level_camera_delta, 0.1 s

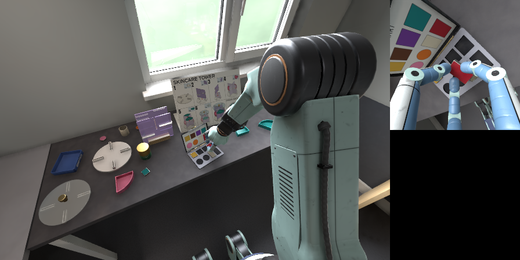R 77 602 499, -27 92 27, 65 38 -65, 20, tips 0 -16 146, 17 9 146, -17 8 146. Base. Camera 669, 0 71 71, 100 0 0

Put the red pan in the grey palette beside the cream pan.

R530516506500515500497t500500500i498500500m502500500
